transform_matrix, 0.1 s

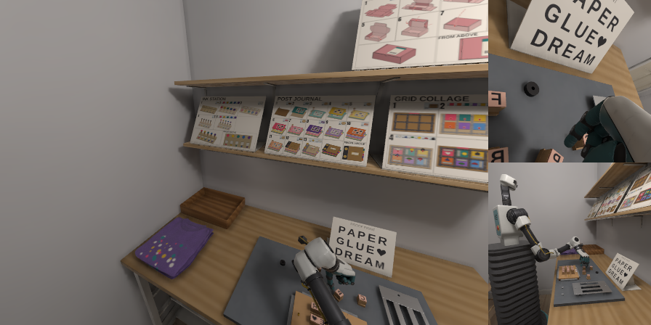R 384 -480 89, -20 -3 -98, 16 -99 0, 17, tips 15 24 124, 15 69 126, 7 43 74, -10 40 66, -21 39 60. Base. Camera 80 -29 757, 90 -24 -37, -26 -96 0
matrix: 0.965 0.164 -0.204 0.384 0.161 -0.986 -0.032 -0.480 -0.206 -0.002 -0.978 0.089; gripper: 0.017; thumb: 0.015 0.024 0.124; index: 0.015 0.069 0.126; middle: 0.007 0.043 0.074; ring: -0.010 0.040 0.066; little: -0.021 0.039 0.060
base: 0.000 0.000 0.000

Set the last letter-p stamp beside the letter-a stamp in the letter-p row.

matrix: 0.964 0.173 -0.204 0.382 0.170 -0.985 -0.033 -0.483 -0.207 -0.003 -0.978 0.080; thumb: 0.015 0.024 0.125; ring: -0.010 0.041 0.065
